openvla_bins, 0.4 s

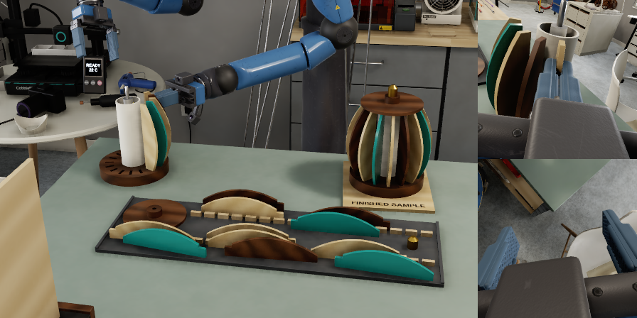R -367 -274 1787, 16 98 -10, -67 4 -74, 94. L -202 -134 1620, -73 31 -60, -68 -31 67, 5. Base. Camera 1593, -2 -90 -43

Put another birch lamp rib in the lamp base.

128 128 128 128 128 128 255 127 128 128 127 127 129 46 128 128 128
